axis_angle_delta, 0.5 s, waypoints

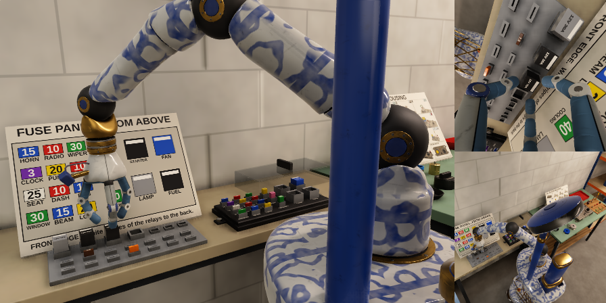R 380 444 70, 0 -1 -100, 98 20 0, 42, tips 0 -29 146, 25 15 147, -25 15 147. Base. Camera -384 394 376, 94 -27 -22, -29 -96 -3

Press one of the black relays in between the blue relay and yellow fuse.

position: 0.0 0.0 -1.9; rotation: -0.39 -0.07 0.92 0.2; gripper: 2.6; thumb: 0.0 0.9 0.0; index: -0.5 -0.3 0.0; middle: 0.8 -0.5 0.0
base: 0.0 0.0 0.0
